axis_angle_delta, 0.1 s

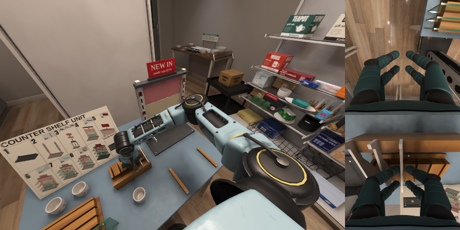R 500 -88 808, 25 -1 -97, 5 100 0, 10, tips 19 -12 130, 19 14 131, -19 14 131, -19 -14 131. L 204 501 983, 0 0 -100, 0 -100 0, 12, tips 19 15 131, 19 -14 131, -19 -14 131, -19 14 131. Base. Head -40 40. Camera 117 -52 1386, 59 -49 -64, -64 -77 0

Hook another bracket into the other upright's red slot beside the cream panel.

right position: 0.0 -0.1 -0.4; rotation: 0.85 -0.52 0.05 0.1; gripper: 1.2; thumb: 0.0 -0.2 0.1; index: 0.0 0.0 0.0; middle: 0.0 0.0 0.0; ring: 0.0 0.0 0.0
left position: 0.0 0.0 0.0; gripper: 1.3; thumb: 0.0 0.0 0.0; index: 0.0 0.0 0.0; middle: 0.0 0.0 0.0; ring: 0.0 0.0 0.0
base: 0.0 0.0 0.0
